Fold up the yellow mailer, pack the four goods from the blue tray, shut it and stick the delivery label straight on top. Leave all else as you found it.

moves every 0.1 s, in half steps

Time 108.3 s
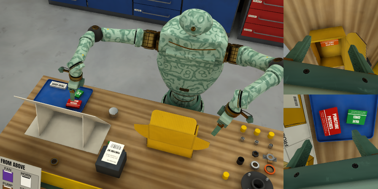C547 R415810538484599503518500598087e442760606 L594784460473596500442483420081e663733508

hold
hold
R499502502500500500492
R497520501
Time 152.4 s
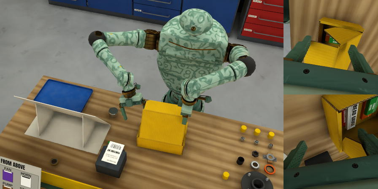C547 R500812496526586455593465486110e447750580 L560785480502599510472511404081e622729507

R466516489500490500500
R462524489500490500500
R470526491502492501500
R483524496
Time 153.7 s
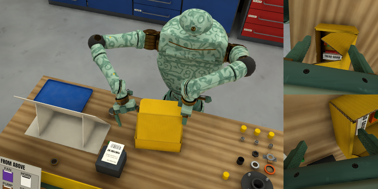C547 R492821494529586458593465492110e446755581 L560785480502599510472510404081e622729507

R466452511
R473460508
R485476504
R494492501
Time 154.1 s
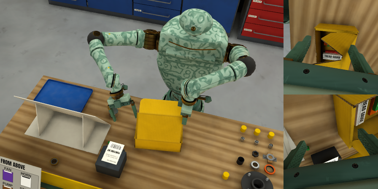C547 R486812495529586457593465492110e445754586 L560785480502599510472510404081e622729507

hold
hold
R502508489499492502500
R503516478499486502500e507498468
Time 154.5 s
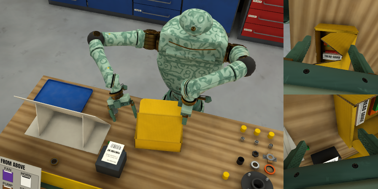C547 R486813495530586458594465495110e445754585 L560785480502599510472510404081e622729507

R504520476500486500500e510498468
R505522482500488500500
R504522491500492500500
R505520496
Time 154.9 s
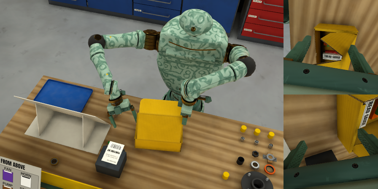C547 R487818490533586461594465503110e447754579 L560785480503599510472510404081e622729507

R503520499
R502520501
R502522501
hold
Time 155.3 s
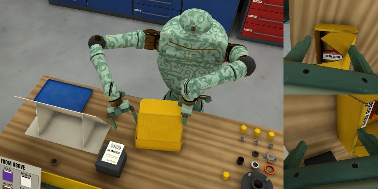C547 R487819490535584460593463503110e447756579 L560785480502599510472510404081e622729507

hold
hold
R500500510 L501486498
R502482518500500510488 L503472499
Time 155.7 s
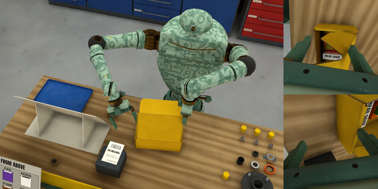C547 R487819491536585461593462503110e446756580 L560784480502599510472510404081e622728507

R508464524492504516500 L503456502
R513454531484508520476 L505446503
R515454532481510521500 L503444502
R516458530480510523487e492494536 L499444502
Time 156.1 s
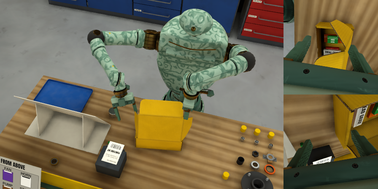C547 R490811497523584451597475501084e445752587 L561774480502599510472510405081e621724510

R515460527477508523500 L483456508498496499500
R516460526477506523491 L464470514498490499500
R518466517478498521500 L452484521500488500500
R519472508481490521492 L447496522500486500497
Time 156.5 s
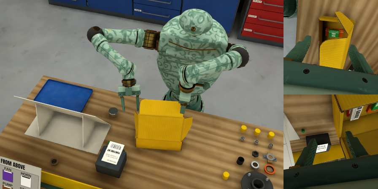C547 R493803502507577436600492501062e444751593 L554766483502599510478510403081e614722514

R518478502483486522500 L450502520500488500497
R516482501484484520496 L454502517500490500500
R514486500486486517500 L463500516500490500500
R512488501488490514500 L472500513500492500500
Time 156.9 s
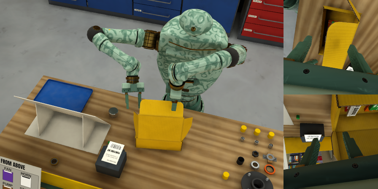C547 R496799502503569428599508512050e444750593 L544767486502599510486511401078e604725517

R509494501493494507500 L486500507
hold
hold
hold
hold
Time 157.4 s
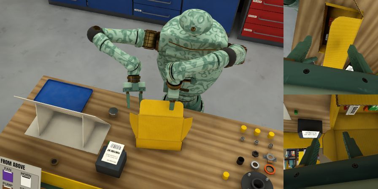C547 R497798502503567426598511514050e444750592 L542767487502599510488511401078e602725517

R503498499 L503500499 B500498500
R506498499 L507500497 B499496501
R507500497 L508500496 B498495502
R512500496 L511498495 B498493502
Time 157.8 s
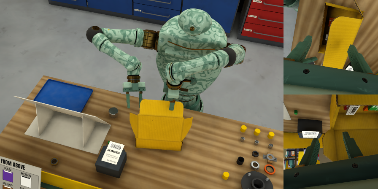C547 R497798502503567426598511514050e443750592 L542767487501599510488511401078e602725518

R515498496500502500500 L514498493 B498491502
R513500495 L514500493500502500500 B498489503
R517500492 L516500491 B497488503
R520498492500502500500 L517498490500502500500 B497487503
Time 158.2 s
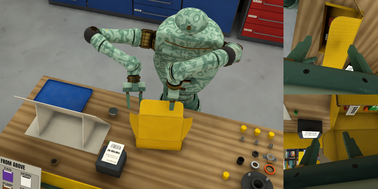C547 R498798502503567426598511514050e441748588 L542767487501599510488510401078e602725519

R522498493e514480473 L521498490 B497486504
R520500492 L521500490500502500500 B497485504
R521498490500502500500 L523500487 B496485504
R521498490 L521498487500502500500 B496485505
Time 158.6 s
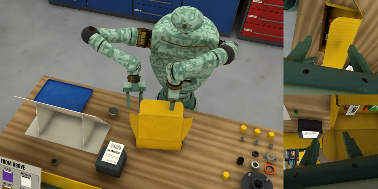C547 R498798502503567426598511514050e439745583 L542767487501599511488511401078e601724521

R524498490 L522498489 B496484504
R523500491500502500500 L522498489 B496484504
R522500493 L521500487500502500500 B497485504
R522498493 L520498489 B497486504
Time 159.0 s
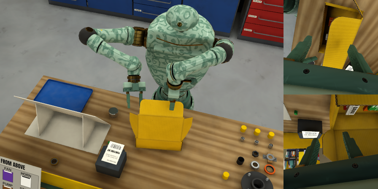C547 R498798502503567426598511514050e436743579 L542767487501599510488511401078e599724523

R521498490 L520500489 B497486504
R517498492500502500500 L517498492500502500500 B497487503
R513500495 L514498493 B497489503
R515500496 L514500493 B497491503
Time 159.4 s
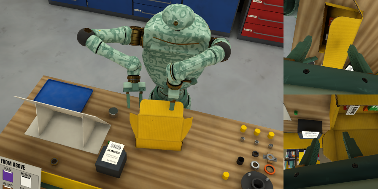C547 R498798502503568426598511514050e435742575 L542767487501599511488511401078e598724525

R513498495 L513500495 B498492502
R509498497 L509500497 B499493501
R506500499 L504498498 B499495501
L504498498
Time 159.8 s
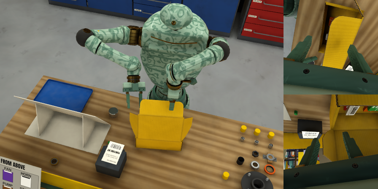C547 R497798502503568426598511515050e434741574 L542767487501599511488511401078e597724526

hold
R503498499
R500498500
hold
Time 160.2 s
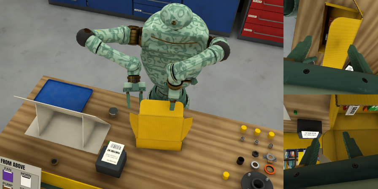C547 R498798502503568426598511515050e434741574 L542767487501599511488511401078e597724527

hold
hold
R498498499502498501500 L517500504494492501500
R494496498502494501500 L534500506489482502496
R494494498502492504500 L550498512484476502500
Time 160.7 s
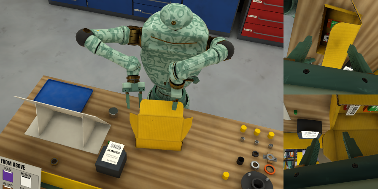C547 R497798501505568427598511517050e433741575 L546767487500600507495507400074e603722526

R494494498502492504503 L556496514482474502500
R491494496503490502500 L559498513482472502500
R489494495505488503500 L560500512482472502495
R489494495504488505500 L555504511482470505500
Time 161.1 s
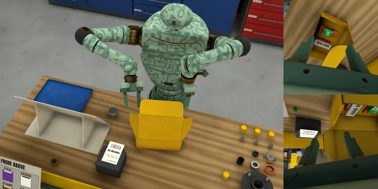C547 R495797500508570429596513524053e431741578 L558767490498600492515493401069e622718529

R489494495504488505500 L554510510483470508497
R489494495504488505500 L549520509484472509500
R489492495505486503503 L545526509483472510497
R487492494505488503500 L542530506484472513500
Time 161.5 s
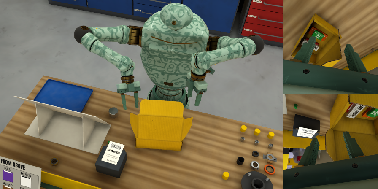C547 R493795499513573433593515534055e430741580 L569771492494597478537482409063e638720533

R489492495504488505503 L540532508485474514500
R489494495504488505500 L539534507485474514500
R488494497505488503500 L532534502484476516497
R488494497505488503500 L517536497483480522500
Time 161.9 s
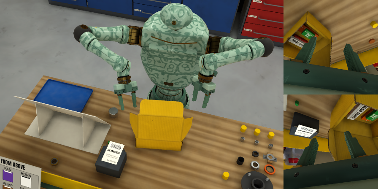C547 R490794498516575436589517543058e429741582 L577779492488593465556477421060e651725535

R491492496504488505500 L501540491483486525500
R491494496502490504500 L490542486482490526500
R491494496503492502503 L486540485482494526500
R492496497503492502500 L486532488483496525500
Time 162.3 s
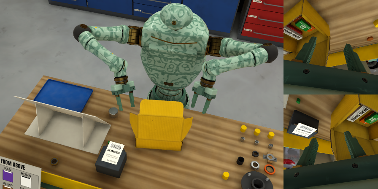C547 R488793497519578440584518550060e428741583 L576788490475584452567479429060e659735535

R497496498 L488524492488496518500e514524497
R498498499502498501500 L495514497493498510500e507510500
hold
hold
